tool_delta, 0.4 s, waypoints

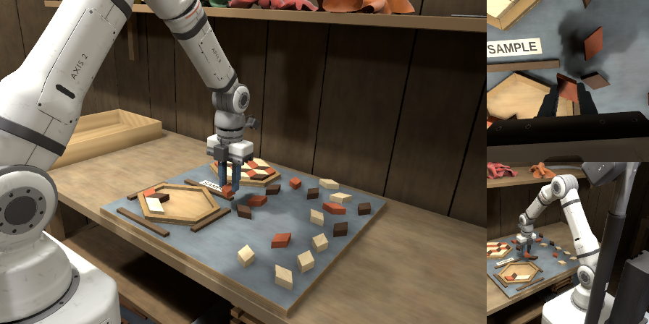R -19 411 870, 1 100 1, 81 0 -59, 29. Base. Camera 495, 2 37 93, 100 -4 0

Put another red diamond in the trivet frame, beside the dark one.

R431425499500499501471 B500500500
